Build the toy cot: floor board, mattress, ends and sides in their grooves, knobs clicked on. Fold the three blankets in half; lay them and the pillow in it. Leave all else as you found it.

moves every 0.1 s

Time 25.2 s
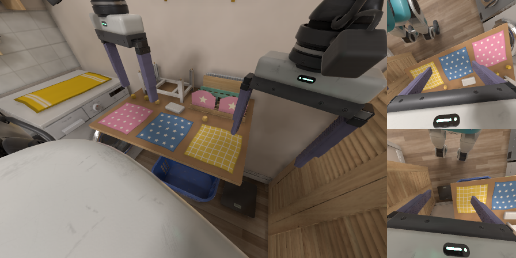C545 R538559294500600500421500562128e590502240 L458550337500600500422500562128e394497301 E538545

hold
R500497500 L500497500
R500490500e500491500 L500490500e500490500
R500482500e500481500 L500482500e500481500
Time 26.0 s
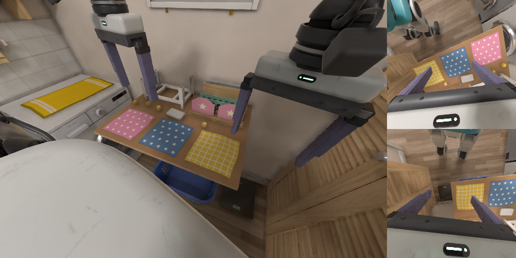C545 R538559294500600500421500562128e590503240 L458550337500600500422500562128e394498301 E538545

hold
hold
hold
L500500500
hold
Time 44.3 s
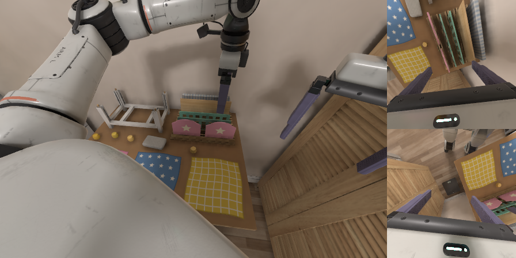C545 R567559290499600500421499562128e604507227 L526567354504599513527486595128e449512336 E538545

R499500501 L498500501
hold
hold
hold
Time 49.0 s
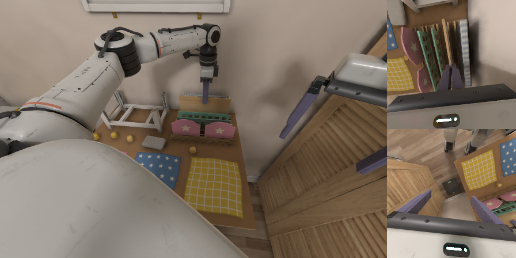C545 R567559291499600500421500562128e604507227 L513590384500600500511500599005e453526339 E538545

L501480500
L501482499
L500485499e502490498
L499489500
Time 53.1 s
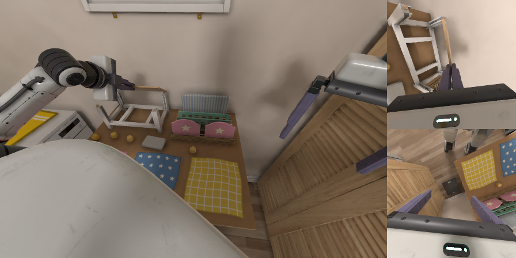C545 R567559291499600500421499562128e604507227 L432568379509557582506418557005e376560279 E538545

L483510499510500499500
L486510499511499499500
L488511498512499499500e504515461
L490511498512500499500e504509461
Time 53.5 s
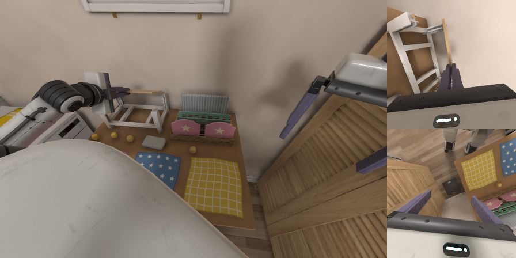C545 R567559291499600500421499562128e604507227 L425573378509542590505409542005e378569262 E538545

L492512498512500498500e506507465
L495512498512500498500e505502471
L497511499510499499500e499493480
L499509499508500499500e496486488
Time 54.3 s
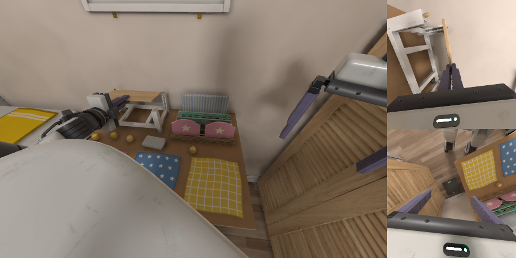C545 R567559291499600500421500562128e604507227 L424580377511521597503402521005e378566247 E538545

hold
L500500500501500500500
L500501500e500500499
L500503500
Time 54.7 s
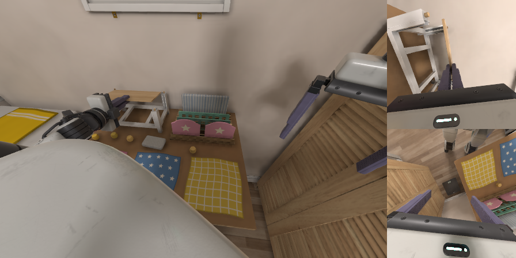C545 R567559291499600500421499562128e604507227 L424580377511521597503402521005e378566247 E538545

L501504500
L500505500
L500506499500501500500e500498499
L500506499e499496500
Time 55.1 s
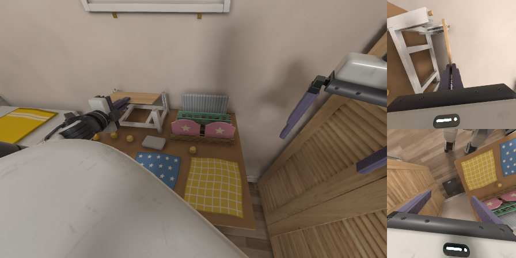C545 R567559291499600500421499562128e604507227 L424583377512521597503402521005e378566247 E538545

L500505500e500499501
L500504500e501502500
L500505500e501502500
L500506500e500500501
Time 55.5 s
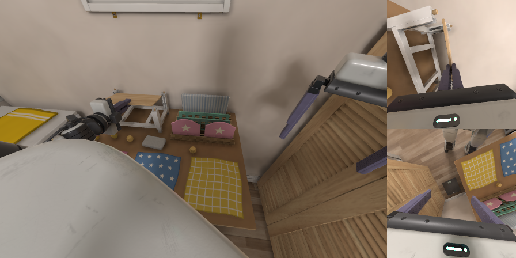C545 R567559291499600500421500562128e604507227 L424585377512521597503402521005e378566247 E538545

L500505500e501501501
L500505500e501502500
L500505500e501502500
L500505500e501502500
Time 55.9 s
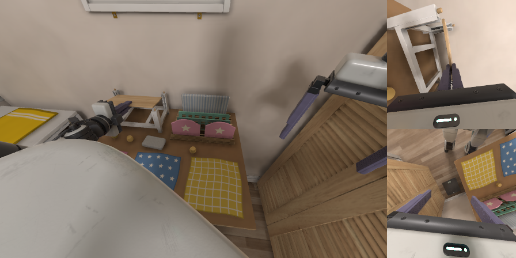C545 R567559291499600500421499562128e604507227 L424588377512521597503402521005e379567247 E538545

L500505500e500501500
L500506500e500501500
L500506500e501502500
L500505500e501502500
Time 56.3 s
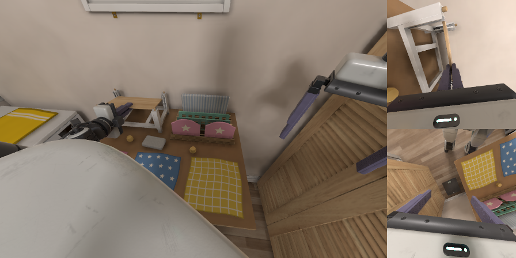C545 R567559291499600500421499562128e604507227 L424590377512521597503402521005e379567247 E538545

L500505499e501501500
L500505500e501502500
L500506500e501502501
L500505500e501502501
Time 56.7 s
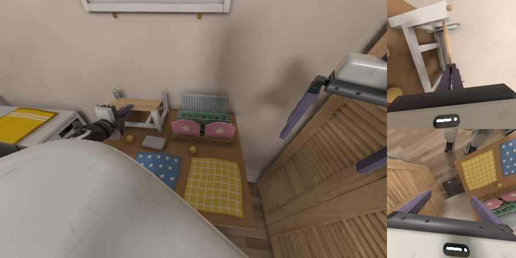C545 R567559291499600500421499562128e604507227 L424593377512521597503402521005e379568247 E538545

L500505500e501502500
L500505500e501502500
L500506500e501502500
L500505500e501502500
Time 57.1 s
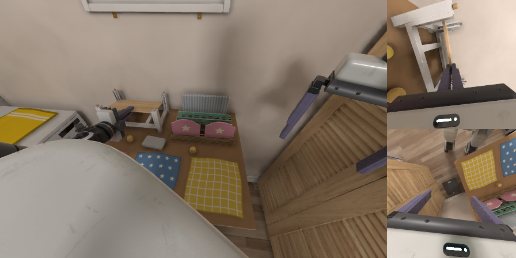C545 R567559291499600500421499562128e604507227 L424595377512521597503402521005e379569248 E538545

L500505500e501502500
L500505499e501502500
L500505500e501502501
L500506500e501502501
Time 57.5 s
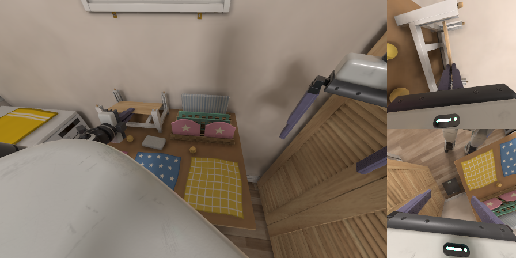C545 R567559291499600500421499562128e604508227 L424598377512521597503402521005e380569248 E538545

L500506500e501502501
L500505500e501502500
L500505500e501502501
L500505499e501502501
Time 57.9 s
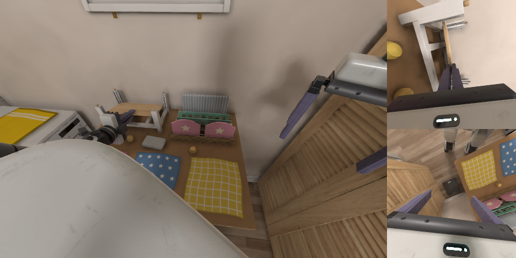C545 R567559291499600500421499562128e604507227 L424600377512521597503402521005e380570248 E538545

L500505500e501502500
L500506500e501502501
L501505500e501502501
L500505500e501502501
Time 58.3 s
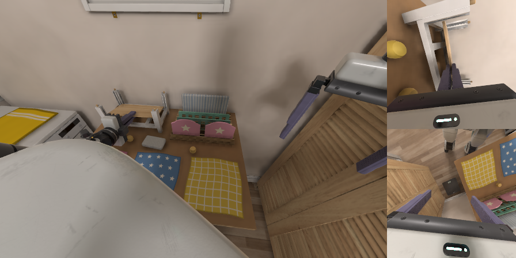C545 R567559291499600500421500562128e604507227 L424603377512521597503402521005e380571248 E538545

L500504500e500501501
L500504500e500500501
Le500500501
hold
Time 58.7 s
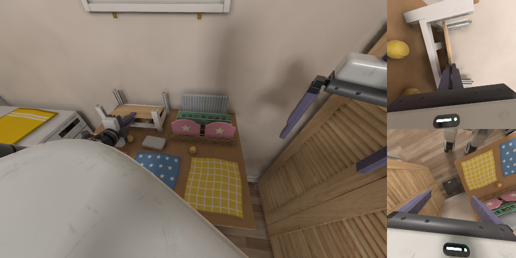C545 R567559291499600500421499562128e604507227 L424604377512521597503402520005e380571249 E538545

hold
hold
Le499498501
L500501500501499499500e499499501
L500502500e501502500
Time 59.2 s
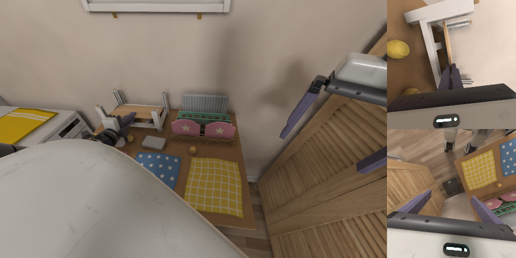C545 R567559291499600500421499562128e604507227 L424604377512520597502402520005e380571249 E538545

L500502499502500500500e502503499
L499503499502500500500e501502499
L499503500502500499500e501502500
Le499499502
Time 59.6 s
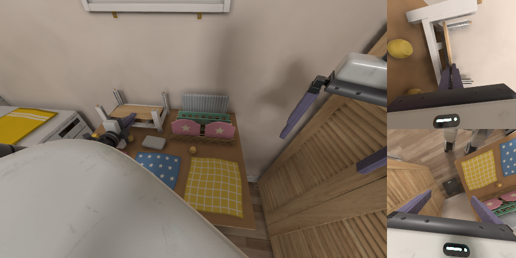C545 R567559291499600500421499562128e604507227 L424605377512517598502401517005e381573248 E538545

L500501500500500500500e498497503
L500501500500500500500e499498502
Le499498501
hold
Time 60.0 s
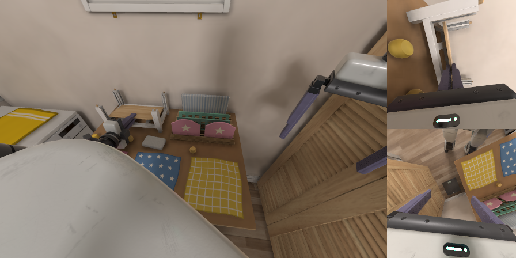C545 R567559291499600500421499562128e604507227 L424605377512516598502401516005e381572249 E538545

hold
L500501500500500500510
L500501500500500500506
hold
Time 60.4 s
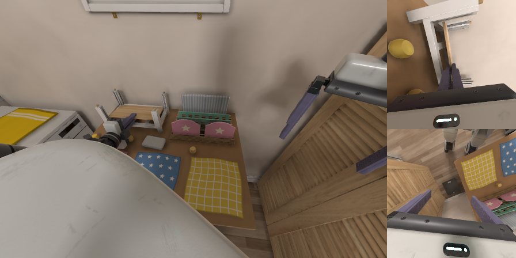C545 R567559291499600500421499562128e604507227 L424606377512515598502401515005e381573249 E538545

hold
hold
hold
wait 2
L500499499
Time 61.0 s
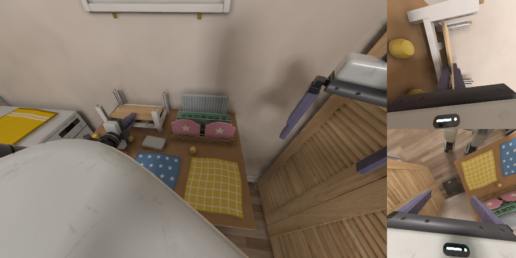C545 R567559291499600500421499562128e604507227 L424606377512516598502401516011e381572249 E538545

L500499497
L499500495e498495499
L499500494e497493498
L499499492e497492496
